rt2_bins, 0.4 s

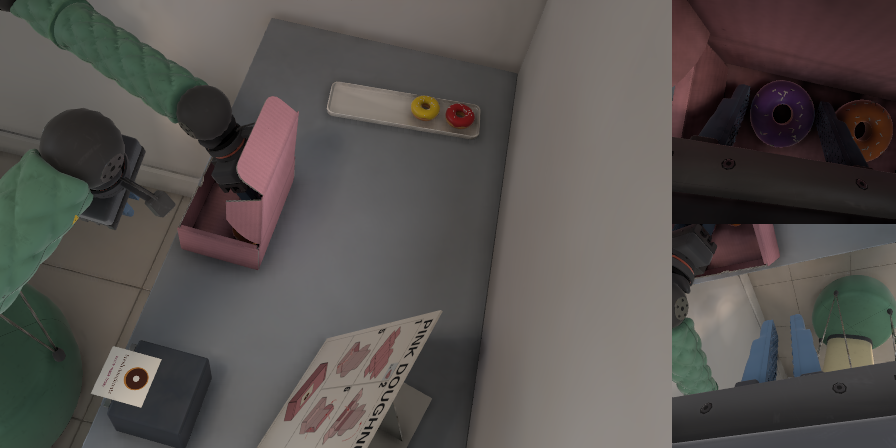R 569 105 1056, -9 32 -94, 10 -94 -33, 14. L 666 349 822, 50 5 -87, 11 -99 0, 63. Base. Camera 988 -353 1889, -14 54 -83, 93 36 8

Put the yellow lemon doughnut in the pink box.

0 128 128 128 128 128 128 223 97 131 176 128 128 128 109 128 128 128
